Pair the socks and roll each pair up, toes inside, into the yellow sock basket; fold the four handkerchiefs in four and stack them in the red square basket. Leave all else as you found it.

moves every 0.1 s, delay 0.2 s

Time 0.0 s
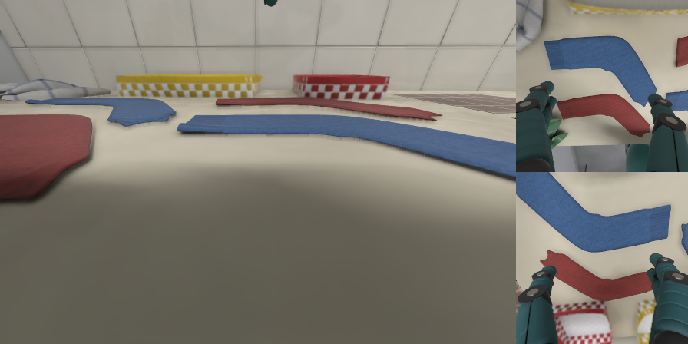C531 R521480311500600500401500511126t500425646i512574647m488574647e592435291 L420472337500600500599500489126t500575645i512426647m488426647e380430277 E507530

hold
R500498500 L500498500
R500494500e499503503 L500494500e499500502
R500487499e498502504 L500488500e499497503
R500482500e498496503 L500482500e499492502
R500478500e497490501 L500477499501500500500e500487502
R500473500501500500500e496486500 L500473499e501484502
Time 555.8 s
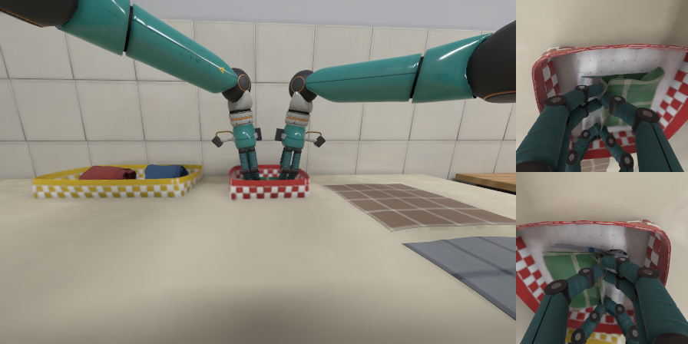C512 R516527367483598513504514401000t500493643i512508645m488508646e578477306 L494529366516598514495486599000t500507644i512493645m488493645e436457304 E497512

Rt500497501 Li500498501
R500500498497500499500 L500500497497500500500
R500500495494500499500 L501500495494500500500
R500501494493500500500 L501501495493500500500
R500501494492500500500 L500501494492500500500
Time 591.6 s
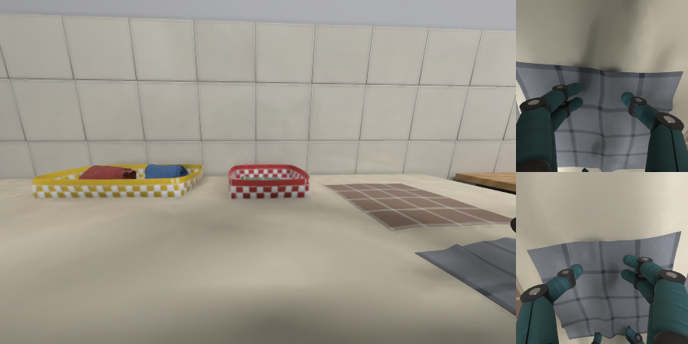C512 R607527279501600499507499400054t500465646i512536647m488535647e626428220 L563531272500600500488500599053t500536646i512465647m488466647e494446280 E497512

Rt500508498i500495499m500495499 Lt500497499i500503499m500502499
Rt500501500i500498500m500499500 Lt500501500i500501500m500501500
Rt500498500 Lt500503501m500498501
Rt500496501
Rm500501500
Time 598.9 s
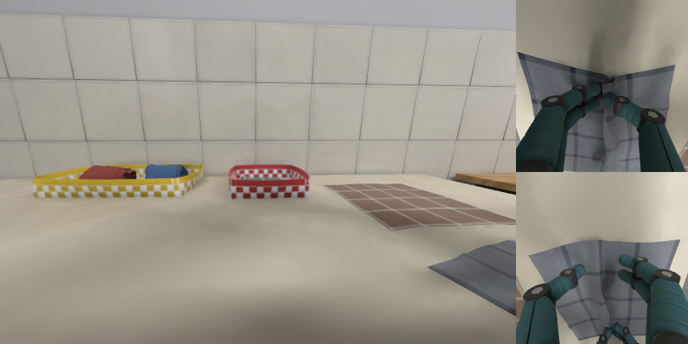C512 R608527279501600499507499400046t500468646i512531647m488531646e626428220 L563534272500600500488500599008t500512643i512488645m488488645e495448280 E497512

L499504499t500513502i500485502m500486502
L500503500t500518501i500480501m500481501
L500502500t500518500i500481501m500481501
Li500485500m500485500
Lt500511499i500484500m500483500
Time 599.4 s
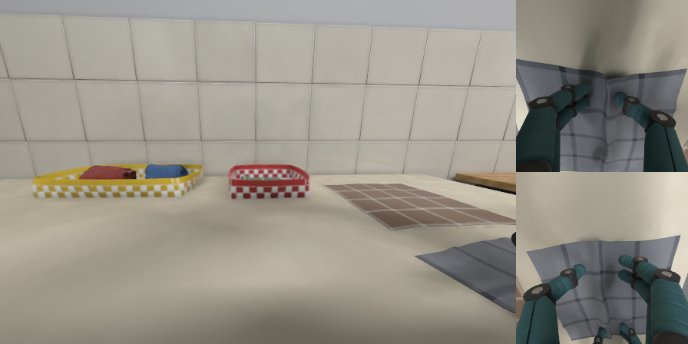C512 R608527279501600499507499400046t500468646i512531647m488531646e626428220 L563533272500600500488500599040t500530646i512473646m488473646e495448280 E497512

Lt500516499i500480499m500480499
Lt500504500m500483499
L500502499t500498500
L500501499t500497501i500497500m500497500
Lt500493500i500509501m500510501
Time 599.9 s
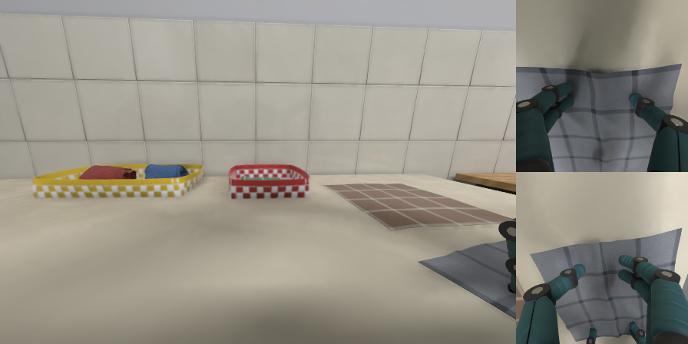C512 R608527279501600499507499400046t500468646i512531647m488531646e626428220 L563533272500600500488500599082t500548645i512449646m488450646e495448280 E497512

Lt500488499i500515501m500516501
L500502500t500487499i500516501m500517501
Lt500492499m500511500
L499504501t500502501i500502501m500502501
Lt500514502i500493501m500492501
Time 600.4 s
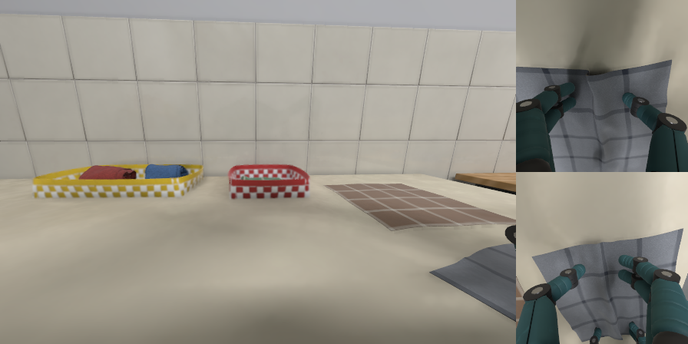C512 R608527279501600499507499400046t500468646i512531647m488531646e626428220 L563533272500600499488501599062t500535645i512457646m488457646e495448280 E497512

L500505501t500519501i500489501m500487501
Lt500518500i500488500m500487500
Lt500514499i500489500m500489500
Lt500505499i500491499m500491499
Li500493500m500492500
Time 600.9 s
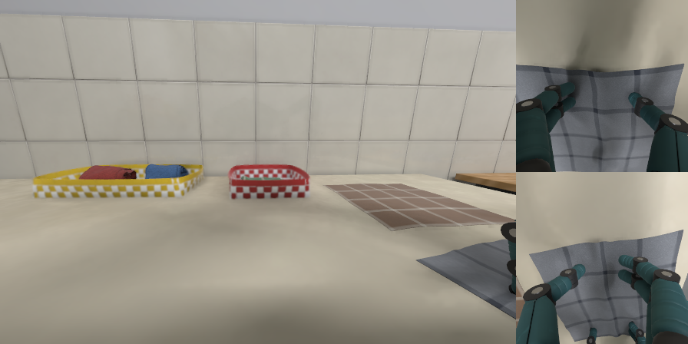C512 R608527279501600499507499400046t500468646i512531647m488531646e626428220 L563533272500600499488501599080t500550646i512453647m488453647e495448281 E497512

hold
Li500498500
L499504499t500505500i500495500m500492500
L499503499t500514500i500488499m500484499
Lt500515499i500487499m500483498
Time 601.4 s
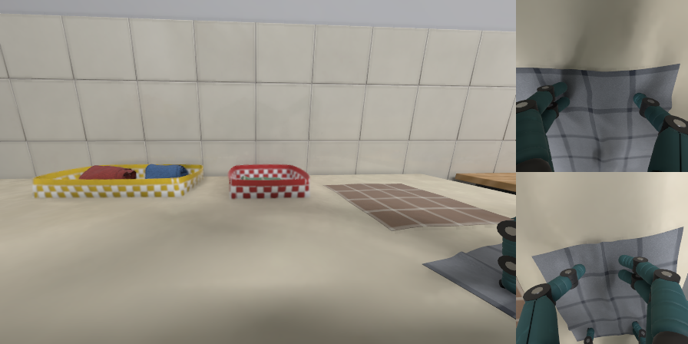C512 R608527279501600499507499400046t500468646i512531647m488531646e626428220 L563533272500600499488501599092t500554645i512444646m488446646e494448281 E497512

L500502500t500514499i500489499m500486498
L500501500t500509498i500500501
Lt500505499i500503501m500503501
L500501500t500504500i500500501m500503502
Lt500504502i500493501m500497502
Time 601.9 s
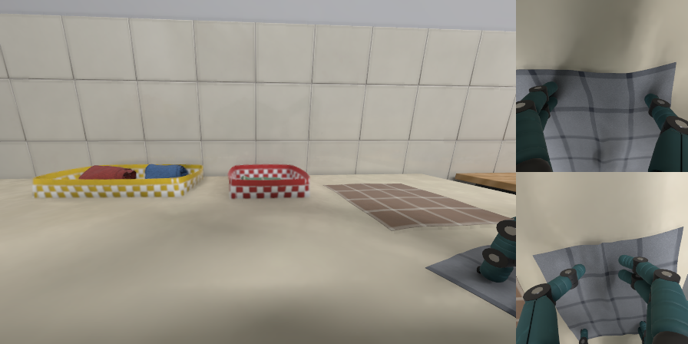C512 R608527279501600499507499400046t500468646i512531647m488531646e626428220 L563534272500600500488500599124t500570644i512432646m488428645e495448280 E497512

Lt500504501i500491500
L500502500t500501501i500493500m500496500
Lm500499500
hold
Li500501500
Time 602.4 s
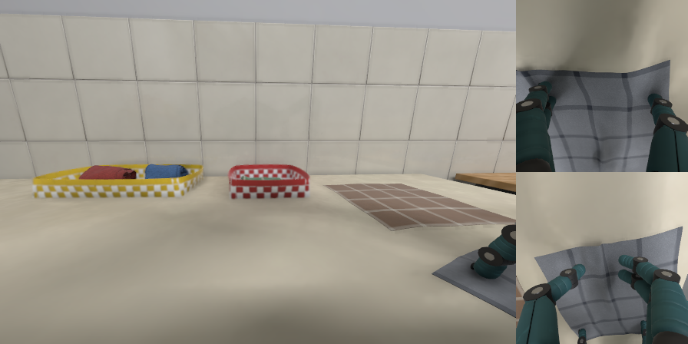C512 R608527279501600499507499400046t500468646i512531647m488531646e626428220 L563534272500600500488500599126t500575645i512423646m488425646e495448280 E497512

L500501500t500501500i500502500
hold
Li500502500
Li500502500
Li500502501
Li500502501m500501500
Rt500496500i500504500m500504500 L500501500
Rt500488500i500513500m500513500 L500498500
Rt500487500i500514500m500514500 L500494500
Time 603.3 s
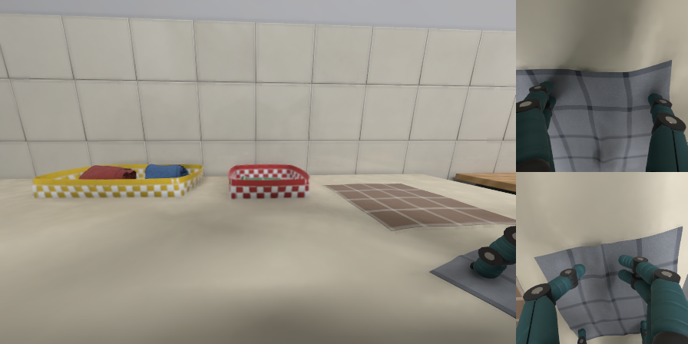C512 R608527279501600499507499400046t500468646i512531647m488531646e626428220 L563533272500600500488500599126t500575646i512425646m488426647e495448280 E497512

L500490500
L500490500
L500494500
hold
hold
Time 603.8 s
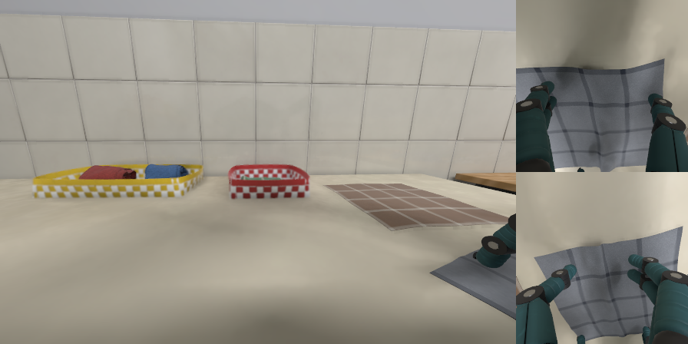C512 R608527279501600499507499400073t500455646i512545647m488545646e626428220 L563530272500600500488500599126t500576645i512426647m488426647e494446280 E497512

Lt500495500i500504500m500504500
Lt500488500i500512500m500512500
Lt500488500m500512500
Lt500490499i500510499m500511499
Lt500493499i500510499m500511499
Lt500494500i500511500m500512500
Lt500494500i500512500m500512500
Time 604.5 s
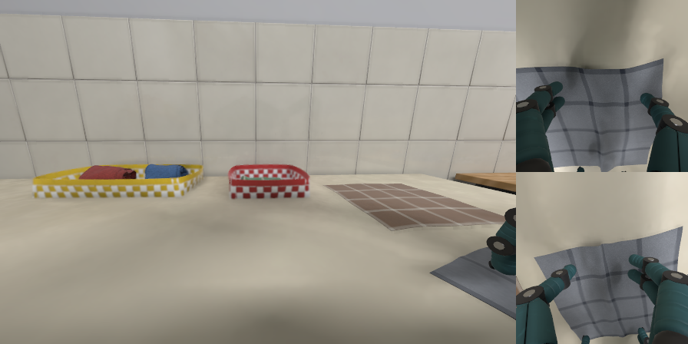C512 R608527279501600499507499400073t500454646i512545647m488545646e626428220 L563530272500600500488500599107t500563646i512439647m488440647e494445280 E497512

Lt500494500i500505500m500506500
Lt500492500i500505500m500505500
Lt500492500i500504500
Lt500501500i500503500m500503500
Lt500497501i500507500m500506500
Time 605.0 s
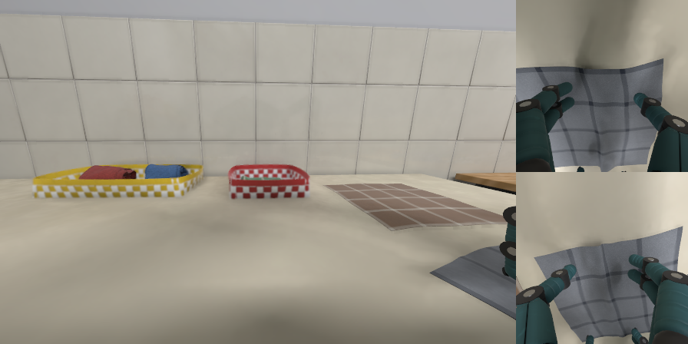C512 R608527279501600499507499400073t500454646i512545647m488545646e626428220 L563530272500600500488500599084t500553645i512451647m488453646e494445280 E497512

Lt500497500i500501500m500501500
Lt500497500i500502500m500501500
Lt500497499i500498500m500498500
Lt500498500m500498500
hold
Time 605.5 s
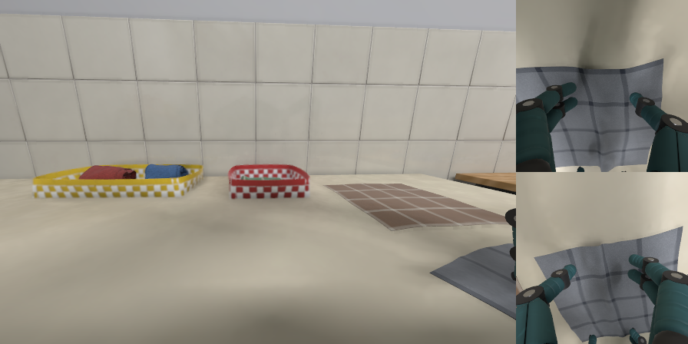C512 R608527279501600499507499400073t500454646i512545647m488545646e626428220 L563530272500600500488500599074t500547645i512456647m488456646e494446280 E497512

hold
R500501499500499500500 L501500498500498500500
R499503498500497500500 L502501495500495500500
R498505498500496500500 L502501493500493500500
R498505498500495500500 L502502492500492500500
R498505497500495500500 L502502491500492500500
R498505496500495500500 L502502491500492500500
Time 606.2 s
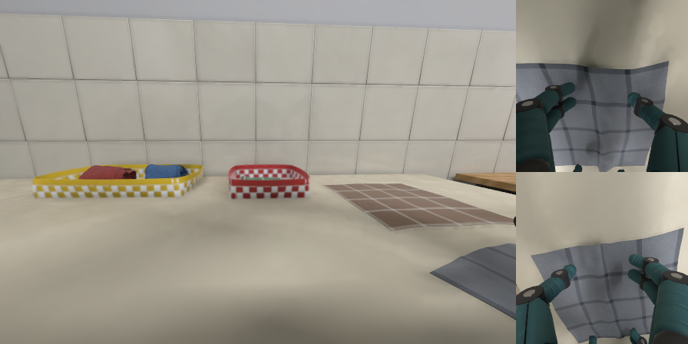C512 R607528278501600499510499401073t500454646i512545647m488545646e626428220 L564530270500600500482500598074t500546646i512455647m488455646e495445279 E497512

R498505497500496500500 L502501492500493500500
R499504498500497500500 L502501494500494500500
hold
R500501500500499500500
hold
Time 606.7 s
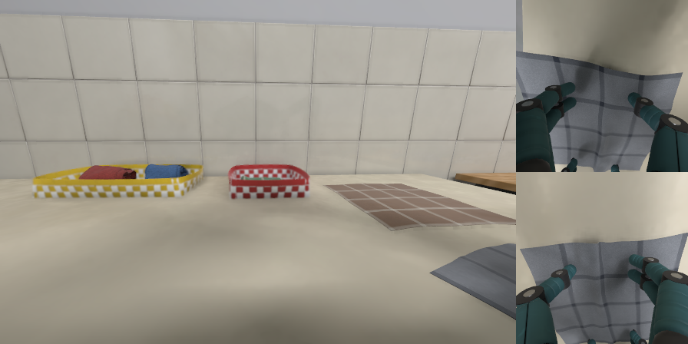C512 R606531277501600499518499402073t500454646i512545647m488545646e626428221 L565531266500600500469500595074t500546646i512455647m488455646e497444277 E497512

hold
hold
R500501500 L500502500
R500503500 L500503500
R500504500 L500504499
R500504500 L500504500
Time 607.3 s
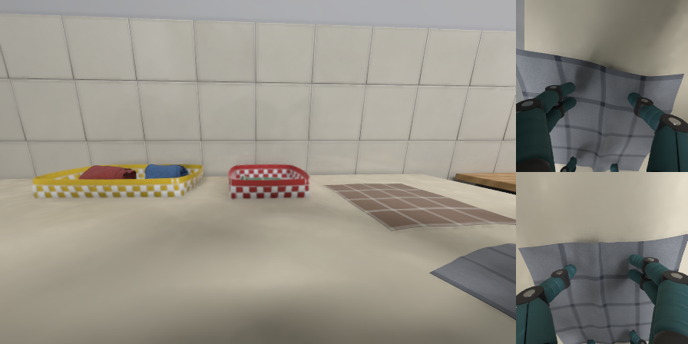C512 R606531277501600499519499402073t500454646i512545647m488545646e626429221 L565531266500600500468500595074t500546646i512455647m488455646e497445277 E497512

R500504500 L500505500
R500504500 L500504500
R500500500t500499500 L500500500
hold
hold
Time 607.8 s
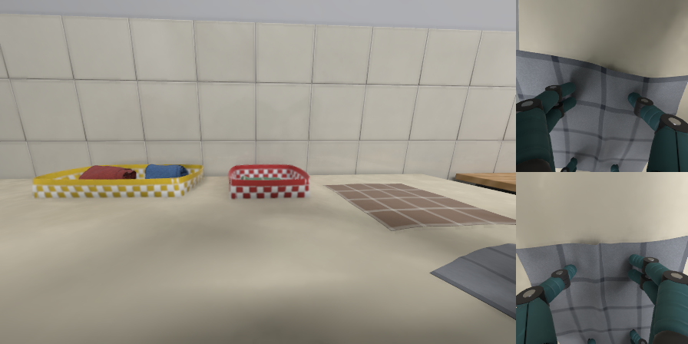C512 R606533277501600499519499402073t500455646i512545647m488545646e627429222 L565533266500600500468500595074t500546646i512455647m488455646e498446277 E497512

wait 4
R500501500
L500501500
R500502499 L500502500
L500503500
L500503500
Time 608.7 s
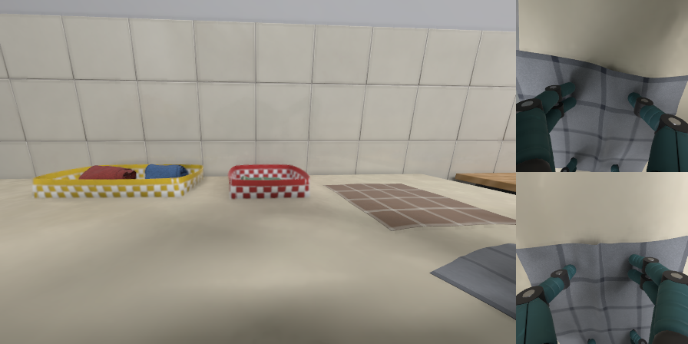C512 R606533277501600499519499402074t500454646i512545647m488545646e627429222 L565533266500600500468500595074t500546646i512455647m488455646e498446277 E497512

R500502500
R500503500
hold
R500502500
Rt500501500i500498500m500498500 Lt500499500i500502501m500502501
Rt500505500i500495500m500495500 Lt500495500i500505500m500505500
hold
Rt500505500i500495500m500495500 Lt500495500i500505500m500505500
Rt500501500i500499500m500499500 Lt500499500i500501500m500502500
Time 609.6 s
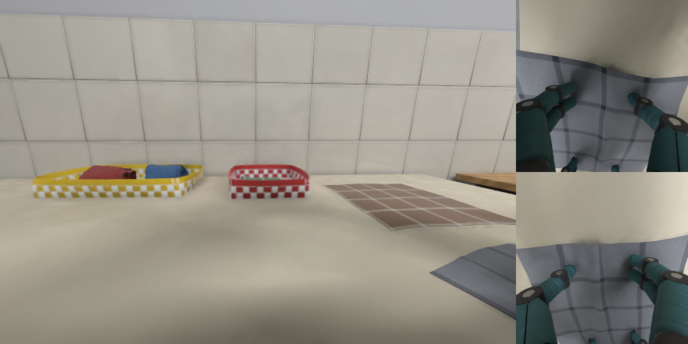C512 R606533277501600500519500402072t500455645i512544647m488544646e627429222 L565533265500600499468501595072t500545646i512456647m488456647e497446277 E497512

Rt500507500i500495500m500495500 Lt500493499i500506500m500506500
Rt500512499i500491499m500491499 Lt500488498i500510499m500510499
R501503499t500515498i500489499m500489499 Lt500486498i500512499m500512499
Rt500514498i500489499m500489499 Lt500488498i500511499m500511499
R501502499t500512498i500490499m500489499 Lt500489498i500511499m500511499
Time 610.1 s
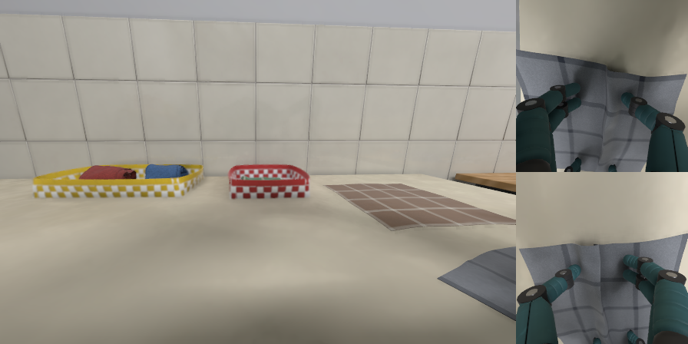C512 R606533277501600500519500402054t500464645i512535646m488535646e627429222 L565533265500600499468501595052t500533645i512464646m488465646e497446277 E497512

Rt500509499i500491499m500491499 Lt500492499i500509500m500509500
Rm500493500 L500502501t500496500m500506500
Rt500501501i500497500 Lt500500501
R500502500i500499501m500499501 L500503500i500501501m500501501
Rt500498502 Lt500502501i500499501m500500501
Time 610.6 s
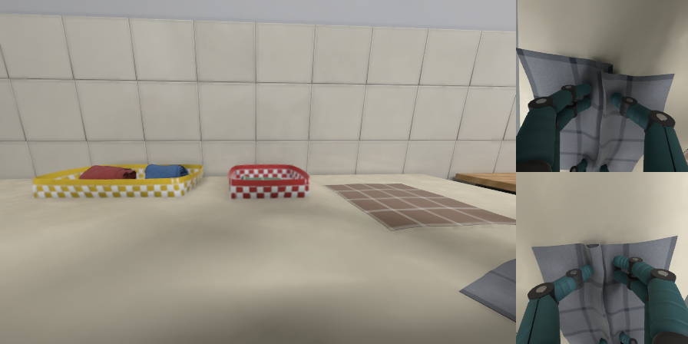C512 R606533277501600499519499402027t500479643i512523645m488522645e627429223 L565533266500600500468500595026t500521643i512477645m488478645e498446277 E497512

Rt500497502m500501501 Lt500502501m500499501
Rt500498502 L500502501t500501501i500499501
Rt500500501i500498501m500499501 Lt500498500i500501501m500501501
Rt500499501
hold
Lt500500501
L499503501i500500501m500500501
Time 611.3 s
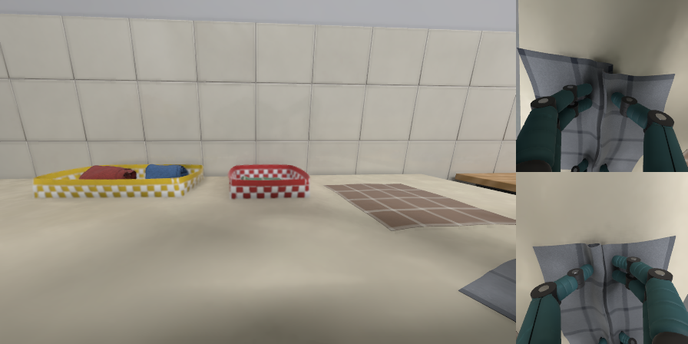C512 R606533277501600499519499402025t500479644i512521646m488521646e627429223 L565533265500600500468500595025t500521644i512479646m488479645e498446277 E497512

Lt500501501i500499501
Rt500498501i500501500 Li500500501
Lt500496499i500503500m500503500
L500502501t500491497i500506498m500506498
Lt500488496i500509498m500509498
Lt500490497i500508498m500508498
Rm500501500 L500501500i500506499m500506499
R500503500 L500501500t500496499i500505499m500505499
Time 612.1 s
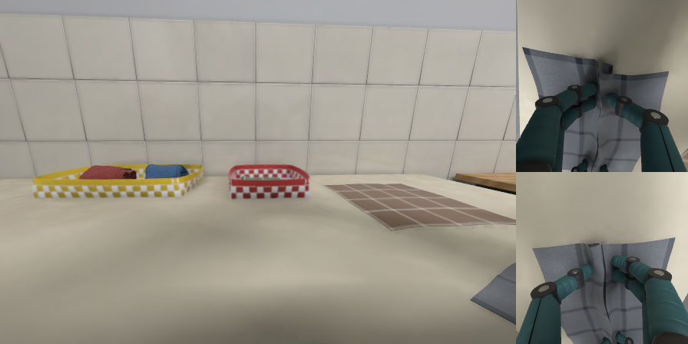C512 R606533277501600499519499402025t500479644i512521646m488521646e627429223 L565534266500600500468500595009t500512642i512486644m488486644e498446277 E497512

L500501500t500496499i500504499m500504499
L500502500i500504500m500504500
hold
Rm500500501 L500503500t500496500
L500503501t500495499i500504499m500504499
L500502501
Lt500495498i500505498m500505498
hold
L500502500
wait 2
R500500500 L500499501
R500496500t500496501i500502500m500502500 L500496501
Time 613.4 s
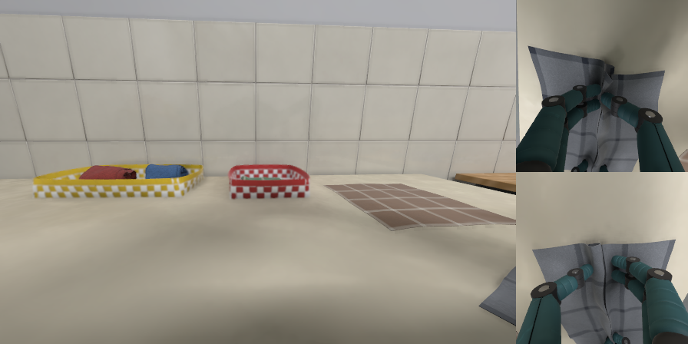C512 R606533277501600499519499402025t500479644i512521646m488521646e627429223 L565534266500600500468500595000t500507642i512491644m488491644e498446277 E497512

R500492500t500495501i500504500m500504500 L500492501i500505499m500505499
R500489500t500495500i500505500m500505500 L499490500
R500487500t500496500 L499489500t500494498
R500487500t500497500i500504500m500504500 L499488501i500506498m500505498
R500488501 L499489501t500493498
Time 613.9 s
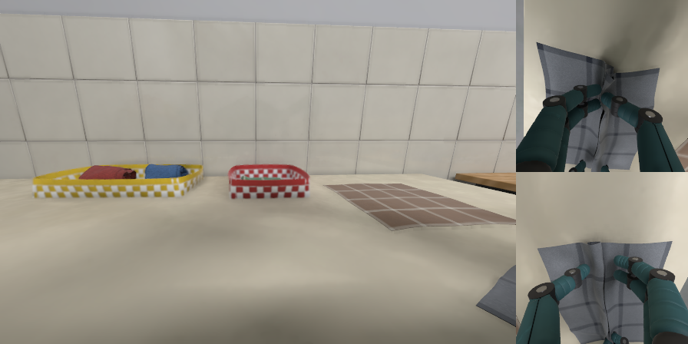C512 R606529277501600499519499402034t500474645i512525646m488525646e626428221 L565530266500600500468500595000t500508642i512491645m488492645e497444277 E497512

R500488501t500498500i500503500m500503500 L499490501t500493497m500506498
R500490500 L500491501
R500492500 L500492501t500493497i500507498
R500496500 L500496500
Lt500492497
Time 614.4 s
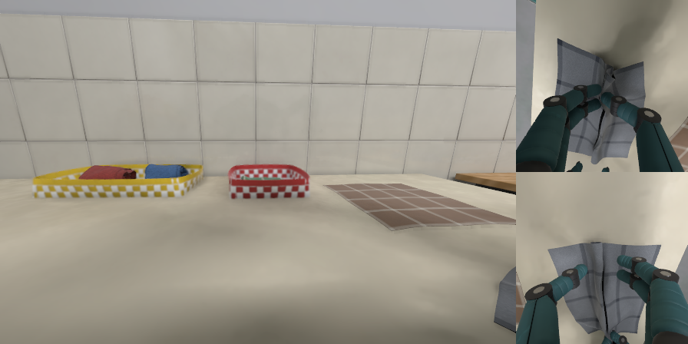C512 R606523277501600499519499402041t500471645i512529646m488529646e624426217 L564525266500600500468500595000t500507643i512491645m488492645e495441277 E497512

R500500500 Li500507497m500507497
hold
L500500500
R502499501500501501500 L499493504500501500500t500491496i500508497
R504496503500503502500 L498484508500504500500
R505494504500503503500 L497478511500506500500
R505494504500503503500 L497478511500506500500m500508497
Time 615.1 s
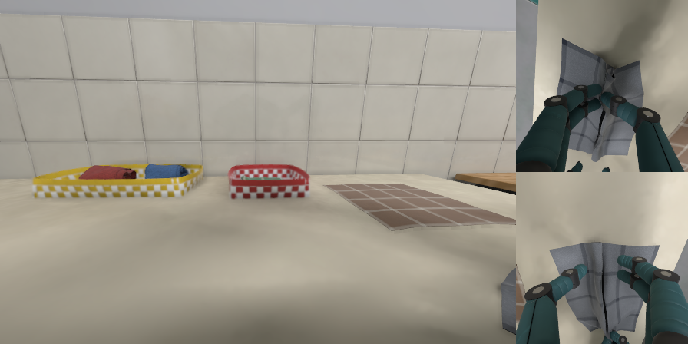C512 R607522277500600499519499402042t500470645i512529646m488529646e624426216 L564523267500600500469500595000t500507644i512492646m488492645e495440277 E497512

R506495504500503503500e503505497 L497477512500506500500
R506495504500504503500e505509496 L497478512500506500500
R506495504500504503500e506512495 L497477512500506500500
R505495504500503503500e507514495 L496478511500506501500
R505494504500503503500e507515496 L496477511500506500500
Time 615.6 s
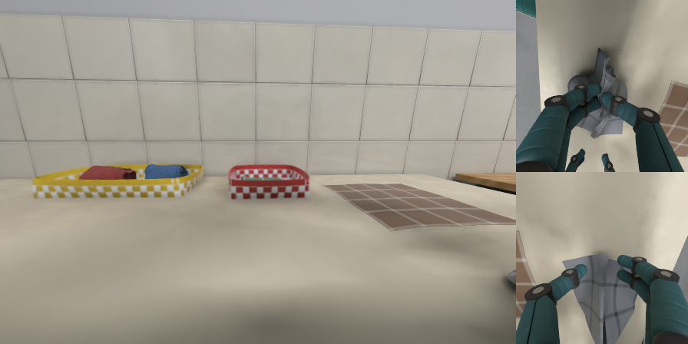C512 R609519279495600499513500401042t500470645i512529646m488529646e625428214 L563511273500600500479500598000t500507644i512492646m488492645e490436279 E497512

R506494504500503503500e506514497 L497478511500506500500
R506495504499503503500e506513497 L495479512500506500500
R505495504500503503500e506513498 L494480512500506500500
R505494505500504503500e505511498 L491481512500508500500
R504494505500504503500e503508500 L488482512500511501500
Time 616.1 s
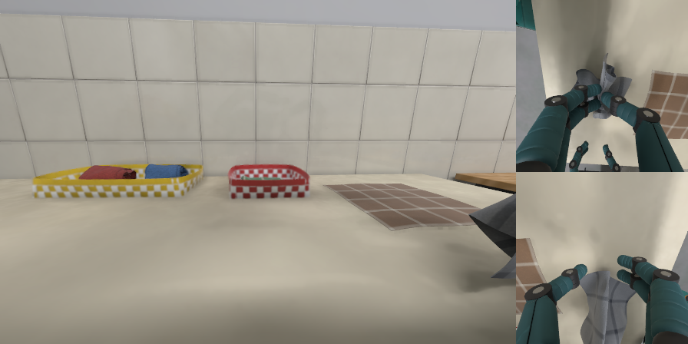C512 R612516282489599499507500400042t500470645i512529646m488529646e629435212 L560499279500600500491500600000t500507644i512492646m488492645e486432280 E497512

R502495505500503503500e502505502 L486484512500513501500
R500494506500503503500e502503503 L485484512500513500500
R497493507500503504500 L483486512500513500500
R493493508499502506500 L483487512500513500500
R490492509499502507500 L483486512500513500500
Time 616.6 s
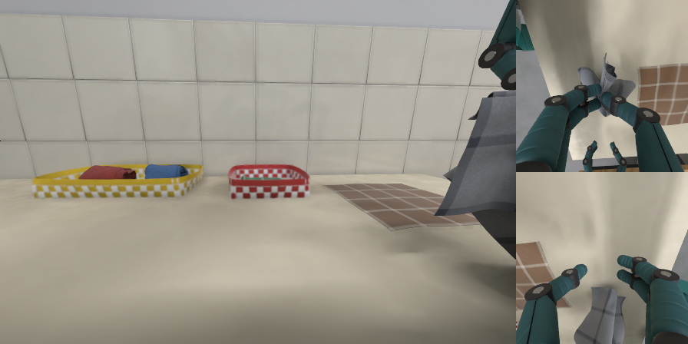C512 R614513284483599500500501400042t500470645i512529646m488529646e630439212 L554490286500600500511500599000t500507644i512492646m488492645e480428283 E497512

R487492510499502507500 L482485513500513501500
R486492511500502507500 L482486513500513501500
R485491511500502507500 L483486512500513500500
R484491511500502507500 L483486512500513500500
R484492511499502508500 L482486512500513500500
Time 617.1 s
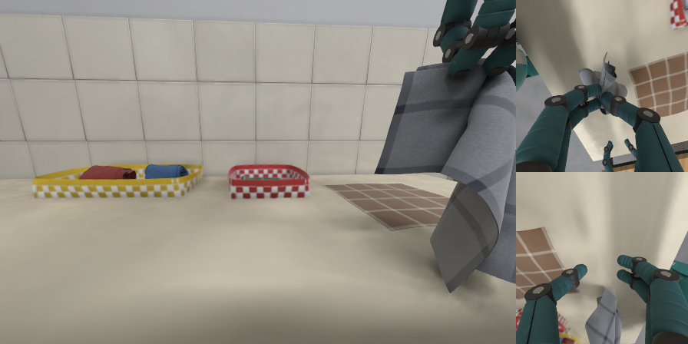C512 R608509289471596500497499400042t500470645i512529646m488529646e632440216 L544482293500600500534500594000t500507644i512492646m488492645e470426287 E497512

R484492511499502508500 L482486512500513500500
R485491511500502507500 L483485512500512501500
R484491511500502507500 L483486512499512501500
R484492511499502508500 L483486512499513500500
R485492511499502508500 L482487512500513500500
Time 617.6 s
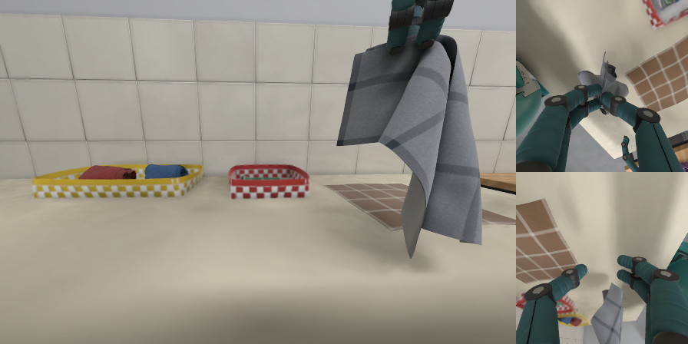C512 R599504295459591501493498400042t500470645i512529646m488529646e633442222 L535475299500600501556500583000t500507644i512492646m488493645e462425290 E497512

R485492511500502507500 L483489512500513500500
R484492511500502507500 L483491510500514500500
R484492511499502507500 L483492510500515500500
R483493511499502508500 L483494510500515501500
R482494510500502508500 L483496509500515500500
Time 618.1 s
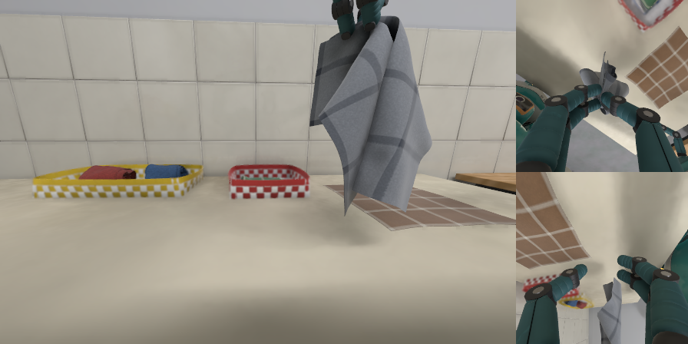C512 R590499301447585501490495401042t500470645i512529646m488529646e634443227 L525468305500600500575500567000t500507644i512492646m488493645e454425292 E497512

R482495509500502507500 L483497508500516500500
R481495508500501506500 L483498508500516500500
R480496507500501505500 L483498509500515500500
R479498506499501505500 L483497509500515500500
R479499506499500505500 L483497508500516500500
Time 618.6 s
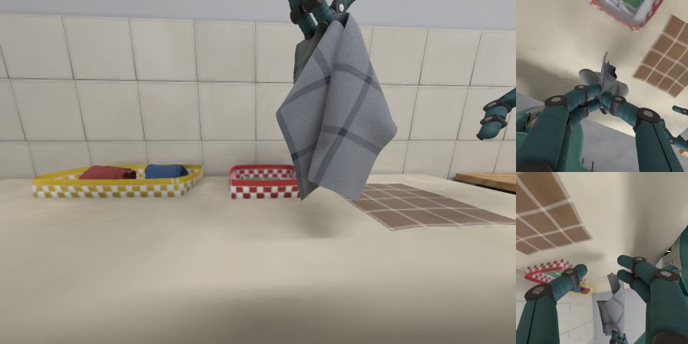C512 R581495306436577502488493401042t500470645i512529646m488529646e634444233 L516466310500600500591500543000t500507644i512492646m488493645e446427294 E497512

R479499506500501505500 L483498508500516501500e486498499
R478499506500501505500 L483498508500515501500e486493496
R479498506500501506500 L483497508500515500500e486494496
R479499506500500506500 L483497509500515500500
R479499506499500505500 L483497509500516500500
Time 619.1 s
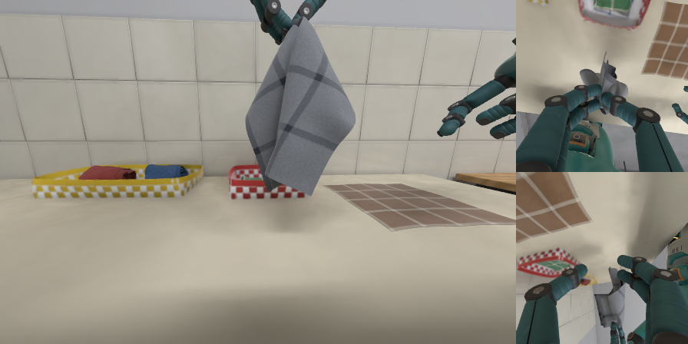C512 R569494310430571502487491401042t500470645i512529646m488529646e634445238 L507465314500600500599500515000t500507644i512492646m488493645e439427294 E497512

R478499506499501505500 L483497509500516500500e487501500
R478499506500501505500 L483498509500515500500e487496497
R479499506500501505500 L483498508500515500500e487496496
R479499506500501506500 L483498508500516500500e487501498
R478498506500501506500 L483497508500516500500e489500498
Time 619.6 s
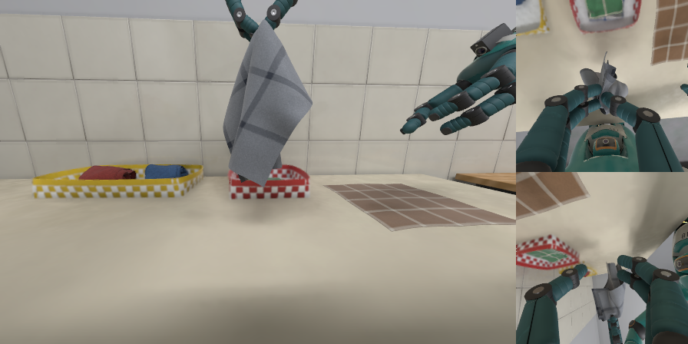C512 R557493313423564502488489401042t500470645i512529646m488529646e633447244 L498463319500600500599500486000t500507644i512492646m488493645e432426293 E497512

R479499506499501505500 L483497509500515500500e489496496
R478499506499500505500 L483498508500515500500e489496496
R478499506500500505500 L483497508500515500500
R479499506500501505500 L483498509500516501500
R479498506500501506500 L483497509500515500500e491501498
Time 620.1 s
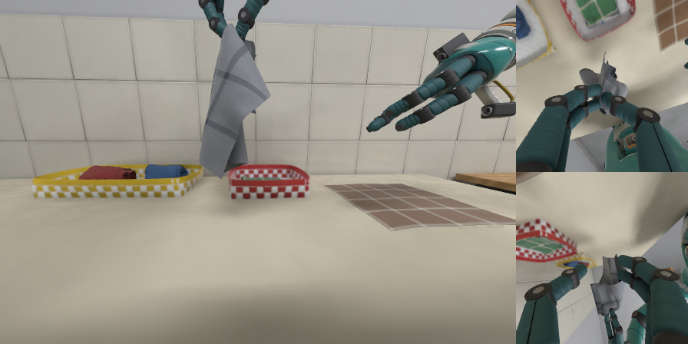C512 R546492316417556502488486402042t500470645i512529646m488529646e632448252 L488462324501600500591500458000t500507644i512492646m488493645e425425291 E497512

R485499504 L488498506500511500500e493498497
hold
hold
hold
R500500500
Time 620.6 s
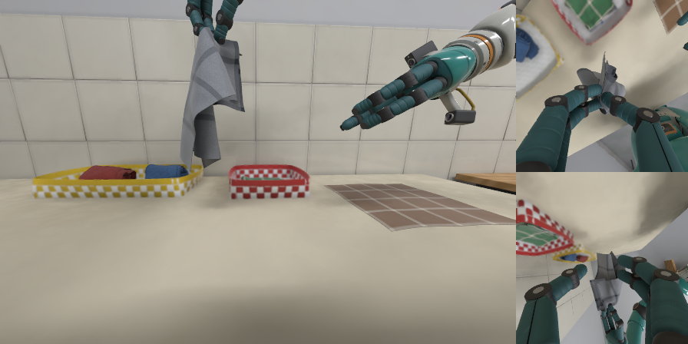C512 R537492319413550503488485402042t500470645i512529646m488529646e631450257 L482461327500600500580500440000t500507644i512492646m488493645e421425291 E497512

hold
L500500500
hold
hold
hold
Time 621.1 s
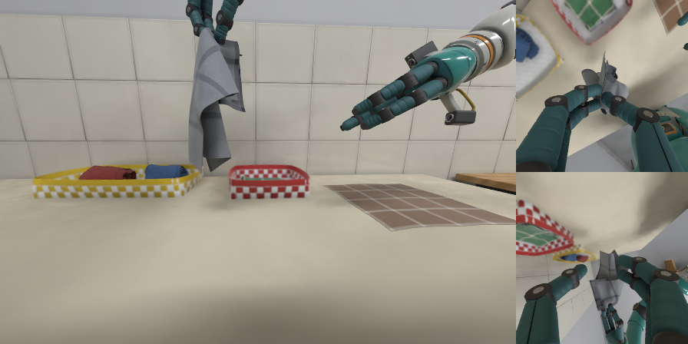C512 R537492318413550503488485402042t500470645i512529646m488529646e631450257 L482461327500600500580500440000t500507644i512492646m488493645e421425291 E497512

hold
hold
hold
hold
hold
